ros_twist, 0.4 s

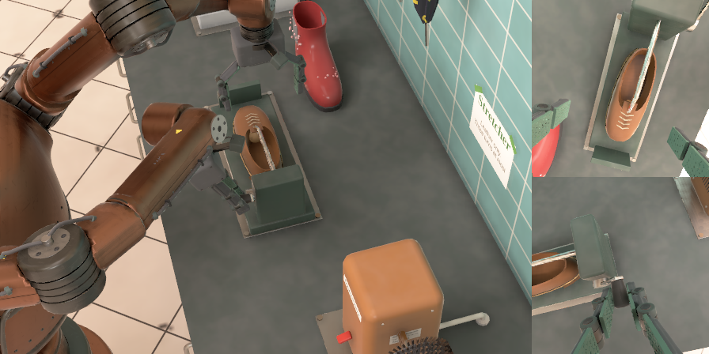R 404 345 148, 25 28 -93, 71 -70 -2, 22. L 335 569 190, 0 0 -100, -70 -71 0, 138. Camera 1056 -513 1478, -36 53 -76, 86 50 -6

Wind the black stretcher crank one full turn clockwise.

right_twist: {linear: {x: -0.003, y: 0.002, z: -0.120}, angular: {x: 0.00, y: 0.00, z: 0.00}}
right_gripper: {position: 0.019}
left_twist: {linear: {x: 0.000, y: 0.000, z: 0.000}, angular: {x: 0.00, y: 0.00, z: 0.00}}
left_gripper: {position: 0.138}
